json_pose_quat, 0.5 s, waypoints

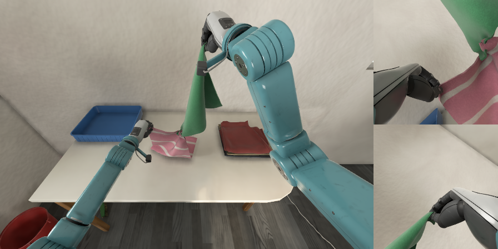R 567 -58 608, 77 16 -62, 60 13 79, 0, tips 15 46 121, 22 55 126, 6 54 124. L 599 177 242, 69 -13 -71, -70 12 -70, 0, tips 21 -48 121, 22 -57 127, 5 -44 120. Base. Head 0 42. Camera 113 0 711, 74 0 -67, 0 -100 0
{"right": {"position": [0.567, -0.058, 0.608], "rotation": [0.278, 0.565, 0.699, 0.339], "gripper": 0.000, "thumb": [0.015, 0.046, 0.121], "index": [0.022, 0.055, 0.126], "middle": [0.006, 0.054, 0.124]}, "left": {"position": [0.599, 0.177, 0.242], "rotation": [0.244, -0.594, 0.708, -0.293], "gripper": 0.000, "thumb": [0.021, -0.048, 0.121], "index": [0.022, -0.057, 0.127], "middle": [0.005, -0.044, 0.120]}, "base": [0.000, 0.000, 0.000], "head": [0.000, 0.734]}

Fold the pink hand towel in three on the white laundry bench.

{"right": {"position": [0.590, -0.052, 0.608], "thumb": [0.020, 0.076, 0.104], "index": [0.019, 0.030, 0.112], "middle": [0.005, 0.044, 0.118]}, "left": {"position": [0.622, 0.183, 0.242], "thumb": [0.021, -0.077, 0.103], "index": [0.019, -0.028, 0.111], "middle": [0.005, -0.043, 0.119]}, "base": [-0.022, -0.006, 0.000]}
